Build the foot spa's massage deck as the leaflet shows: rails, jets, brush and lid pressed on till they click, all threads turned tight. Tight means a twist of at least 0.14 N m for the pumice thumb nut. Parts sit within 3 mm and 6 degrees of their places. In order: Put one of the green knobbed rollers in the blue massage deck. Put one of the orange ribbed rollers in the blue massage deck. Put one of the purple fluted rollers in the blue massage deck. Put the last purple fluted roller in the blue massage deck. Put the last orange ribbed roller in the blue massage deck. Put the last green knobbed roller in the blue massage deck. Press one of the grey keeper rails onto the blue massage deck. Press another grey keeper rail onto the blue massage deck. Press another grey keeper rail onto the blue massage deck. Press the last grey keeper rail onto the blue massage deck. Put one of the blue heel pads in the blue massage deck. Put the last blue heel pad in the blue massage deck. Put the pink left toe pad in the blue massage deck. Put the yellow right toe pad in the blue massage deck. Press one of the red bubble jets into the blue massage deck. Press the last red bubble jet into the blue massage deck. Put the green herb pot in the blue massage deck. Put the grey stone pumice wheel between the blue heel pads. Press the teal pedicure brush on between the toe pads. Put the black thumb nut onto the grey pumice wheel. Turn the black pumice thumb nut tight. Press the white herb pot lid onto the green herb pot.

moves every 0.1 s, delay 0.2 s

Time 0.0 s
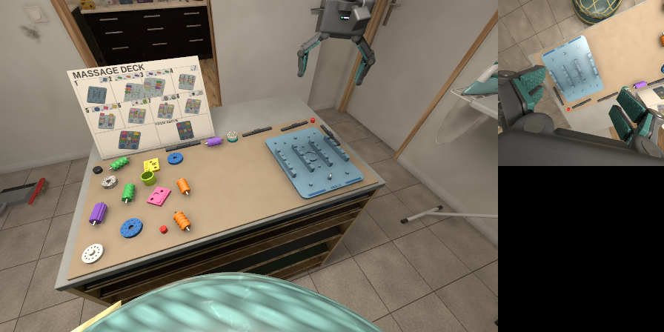C547 R548556370500600500406500535112e605471268

hold
B500500504
B500500514
B500500529
R498500501 B500500542
R497500501 B500500553
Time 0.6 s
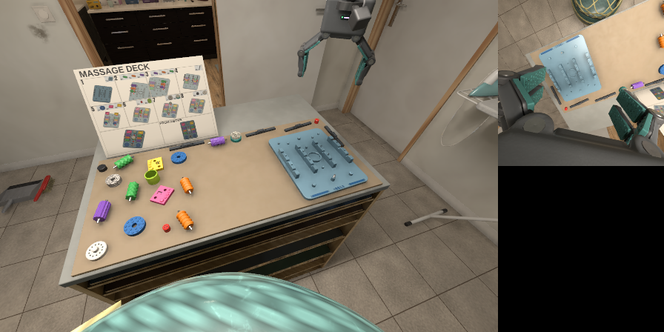C547 R548556370500600500406500535112e605471267

B500500562
B500500569
R499500500 B500500572
B500500572
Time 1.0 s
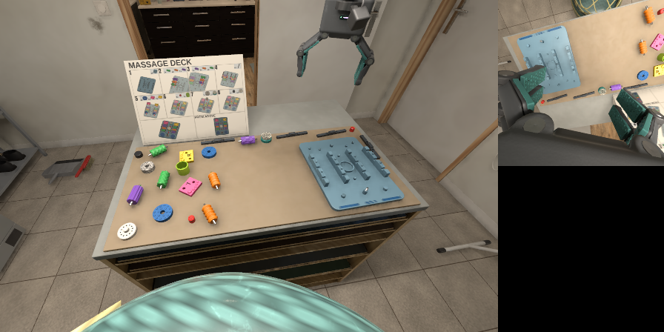C547 R548556371500600500406500535112e604471268

R499500500 B500500569
B500500563
B500500555
R501499499 B500500544
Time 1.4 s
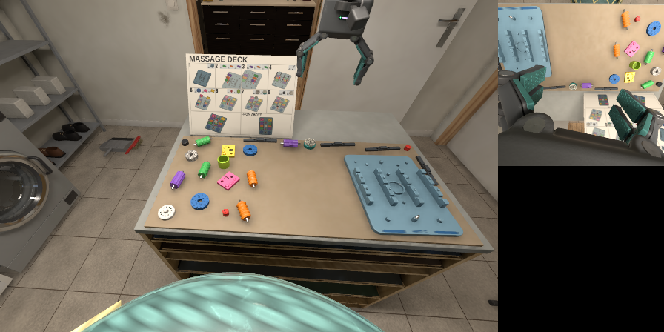C547 R547556371500600500406500535112e604471269

B500500531
B500500517
R502500499
hold
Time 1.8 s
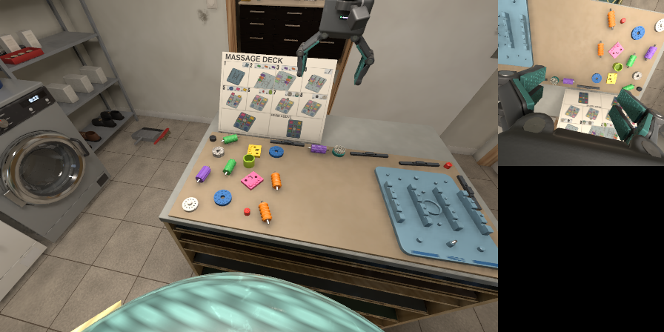C547 R548556370500600500406500535112e605471268

hold
hold
hold
R496503500500500500460
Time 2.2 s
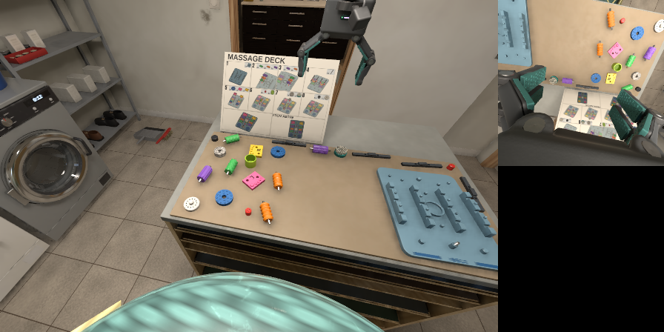C547 R548556370500600500406500535112e605471268

R491508501500500500460
R482516502500500500460
R473523503500500500460
R465530503500499500471e480503521
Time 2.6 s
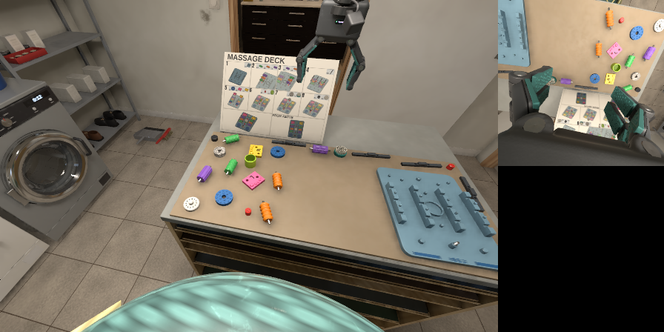C547 R545559371500600500406500535086e603471269

R459535504e476505526
R456538504e471505528
R454540504e468507529
R453540504e466509529
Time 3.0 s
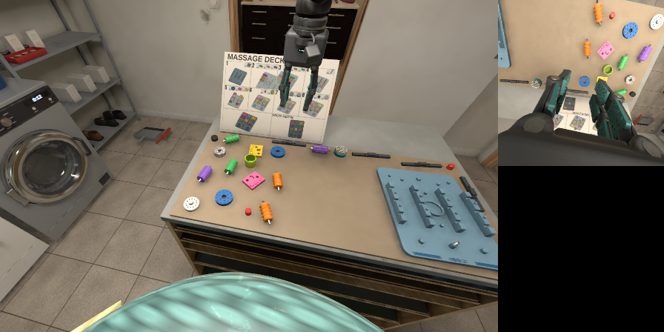C547 R529573372500600499406500534044e594472278

R453540504501499500500e465511529
R454540504
R454540504500499501500
R456540504
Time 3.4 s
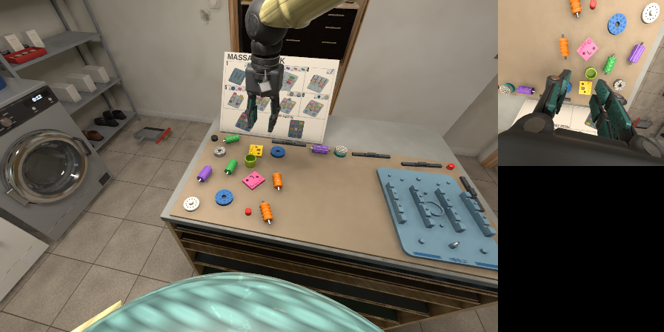C547 R509590374501600500406501533044e579476291

R460540504e466517526
R469538502e472517522
R477536502e478516518
R488530502e486514514
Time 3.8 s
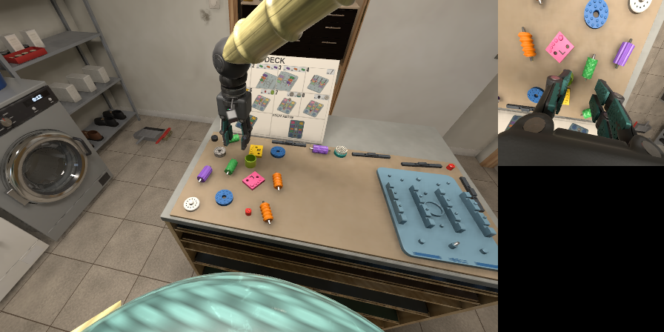C547 R491608376500600499406501533044e562483303

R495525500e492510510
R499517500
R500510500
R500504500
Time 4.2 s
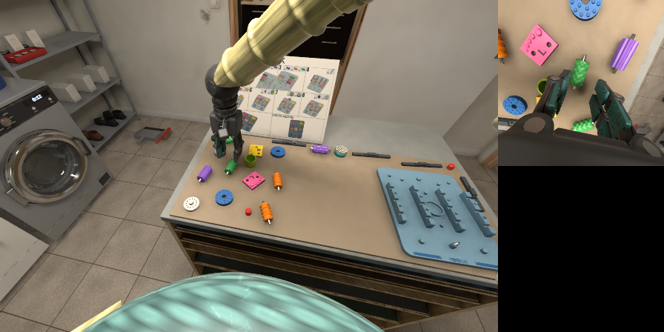C547 R486621376500600499405500533044e555489310

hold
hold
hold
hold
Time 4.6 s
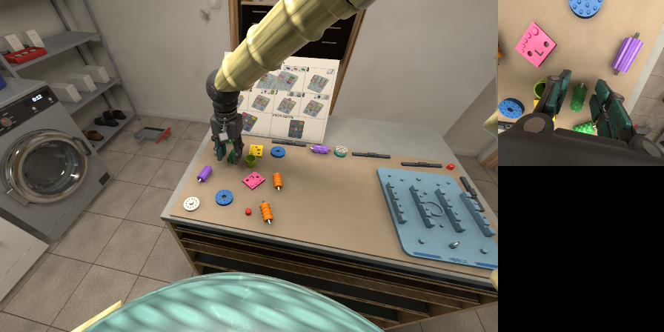C547 R486623376500600500406500533045e554490311

hold
R500496501
R500491503500499500500
R499490510500494500500
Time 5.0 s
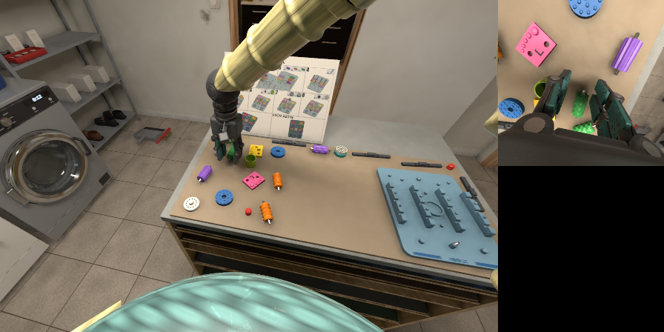C547 R486622376500600500406500533045e554490311

R497492518500488500500
R495496524500483500500
R494498527500479500500e510522519
R495499526500479500500e509523519
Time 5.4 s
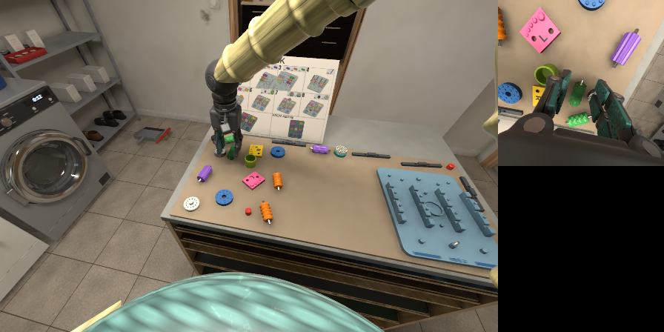C547 R485618384500600500401500517044e557493314

R497501523501482500500e506520516
R496506519501489500500
R496510514
R498510508
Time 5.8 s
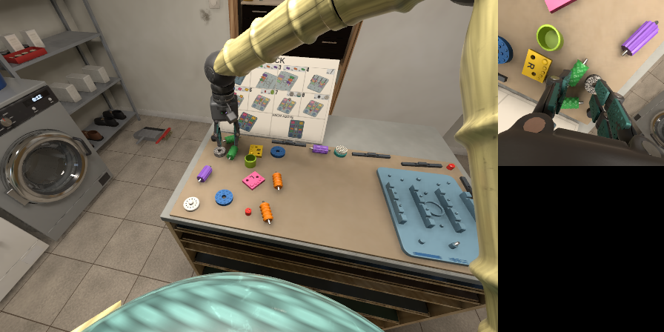C547 R484619393500600500400500492044e559501321

R500507502
R500503500
hold
hold
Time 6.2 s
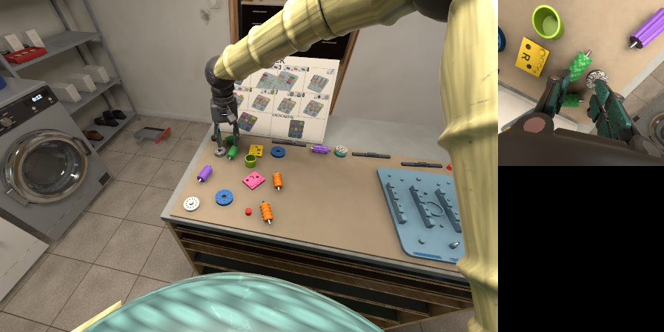C547 R483622396500600500400500490044e558505324

hold
hold
R502500498500495500540
R503501497500489500540
R505502496500482500540
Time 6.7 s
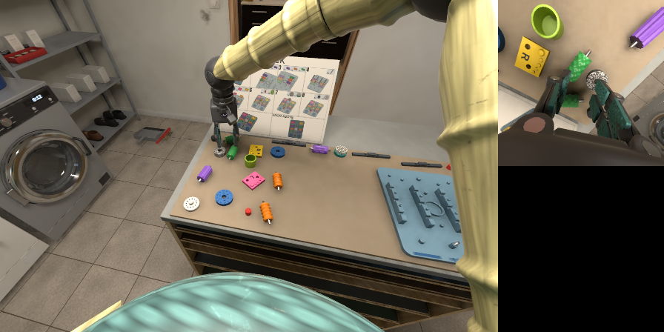C547 R483623396500600500400500490044e558505324

R505503495500475500531e519509505
R505504494500471500500e521511506
R506503495500469500500e520511505
R506503495500469500500e519511505
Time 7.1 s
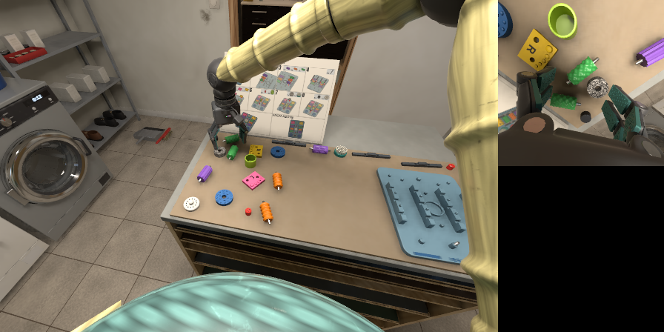C547 R485623394500600500407500464092e563507325

R505503494500470500500e519512505
R505504495500470500500e518512505
R505504495500470500500e517513505
R506506494500473500500e515512504
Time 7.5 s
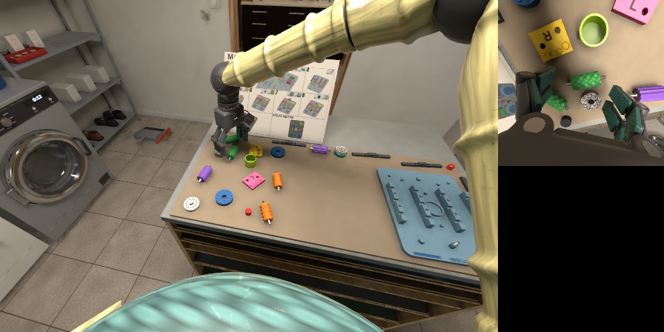C547 R487625392500600500433500426091e572512327

R506508494500477500500e514511503
R505511495500487500500
R503515496500496500500
R502513498
